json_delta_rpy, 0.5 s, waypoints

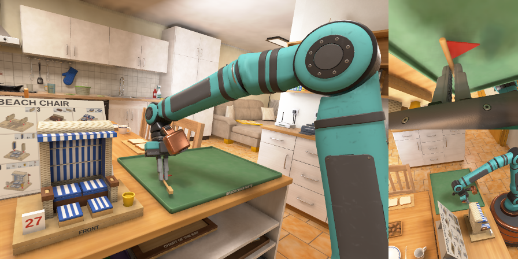R 542 355 839, -44 -9 -89, 18 -98 1, 6. Base. Camera -127 427 1136, 95 -24 -18, -22 -97 9

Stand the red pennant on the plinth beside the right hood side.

{"arm": {"position": {"x": -3.3, "y": 24.6, "z": 52.8}, "rotation": {"roll": -8.7, "pitch": -2.6, "yaw": -39.8}, "grip": 0.00}}
